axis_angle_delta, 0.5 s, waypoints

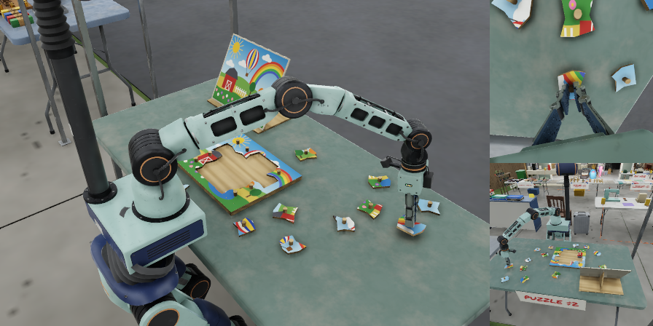R 642 -337 58, 5 -12 -99, 91 42 0, 12. Base. Camera -312 -888 1019, 46 66 -59, 81 -59 -3

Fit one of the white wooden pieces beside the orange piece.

position: -3.2 12.0 2.8; rotation: 0.04 0.12 0.99 43.4; gripper: 0.0
